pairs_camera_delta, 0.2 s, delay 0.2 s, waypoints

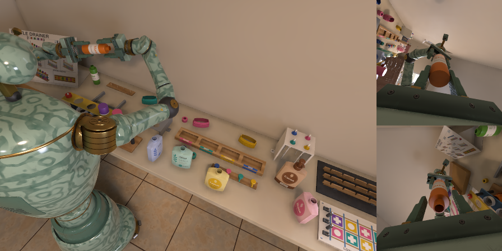R -389 -353 969, -98 -4 21, 15 59 80, 62. L -466 -356 986, 98 4 -22, -8 -86 -51, 43. Base. Camera 902, 8 -67 -74

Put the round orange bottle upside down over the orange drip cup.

R: position x=+10 y=-3 z=-3 rotation rx=-0.3 ry=+0.6 rz=-0.1 | L: position x=-10 y=-1 z=-1 rotation rx=+0.2 ry=-0.3 rz=+0.4 grip=-4 | base forward=+0 left=+0 turn_left=+0.0
